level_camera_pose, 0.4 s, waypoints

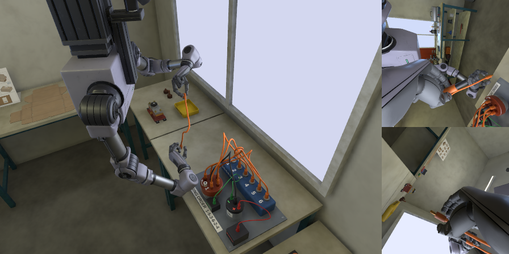R -111 970 1004, 29 -9 95, -94 -20 27, 28, tips 15 25 124, 22 68 125, 5 67 125, -11 40 66, -27 37 59. L -77 709 1119, 30 64 -71, 92 0 39, 9, tips 14 -35 124, 22 -60 125, 5 -59 125, -12 -43 56, -28 -40 50. Base. Camera 1983, -4 64 77, 100 6 0
R472742501529491595406480527028t500500500i500500500m500500500r500500500l500500500 L481677530530564429592500539009t500500500i500500500m500500500r500500500l500500500 B500500500

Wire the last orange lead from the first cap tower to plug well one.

R472742501529491595406480527015t500505500i500493500m500492500r500500499l499500500 L481677530530564429592500539000t505467485i498519492m500515492
